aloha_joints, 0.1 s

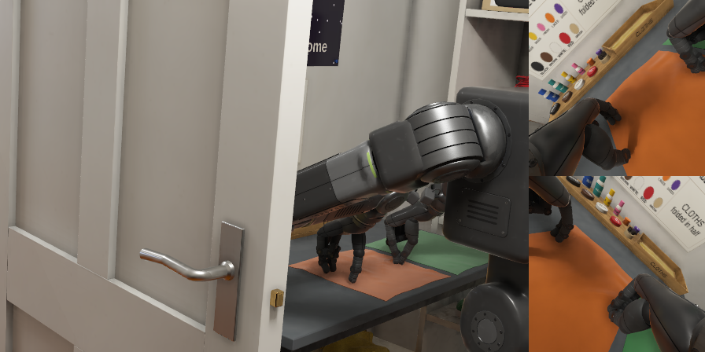R joints 30 43 -43 118 32 -72 33, 442 -167 14, 1 0 -100, 95 32 1, 0, tips 15 39 124, 23 46 124, 4 42 123, -10 43 56, -22 41 51. L joints 60 25 -85 116 23 -95 88, 408 28 20, 0 0 -100, -100 -4 0, 52, tips 15 -14 125, 24 -80 125, 7 -81 125, -10 -40 66, -21 -39 60. Torso joints 300. Base. Camera -794 1150 537, 78 -59 -20, -59 -80 8
[1.044, 0.430, -1.476, 2.030, 0.402, -1.652, 1.531, 0.54, 0.015, -0.014, 0.125, 0.024, -0.080, 0.125, 0.007, -0.081, 0.125, -0.010, -0.040, 0.066, -0.021, -0.039, 0.060, 0.524, 0.752, -0.749, 2.057, 0.552, -1.261, 0.582, 0.00, 0.015, 0.039, 0.124, 0.023, 0.046, 0.124, 0.004, 0.042, 0.123, -0.010, 0.043, 0.056, -0.022, 0.041, 0.051, 0.300, 0.000, 0.000, 0.000]

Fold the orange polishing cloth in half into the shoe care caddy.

[1.045, 0.431, -1.475, 2.031, 0.403, -1.652, 1.530, 0.54, 0.015, -0.013, 0.125, 0.024, -0.080, 0.125, 0.006, -0.081, 0.125, -0.010, -0.041, 0.066, -0.021, -0.039, 0.059, 0.527, 0.751, -0.748, 2.052, 0.552, -1.258, 0.579, 0.00, 0.017, 0.056, 0.117, 0.021, 0.039, 0.121, 0.005, 0.038, 0.120, -0.011, 0.043, 0.056, -0.021, 0.041, 0.051, 0.300, 0.000, 0.000, 0.000]
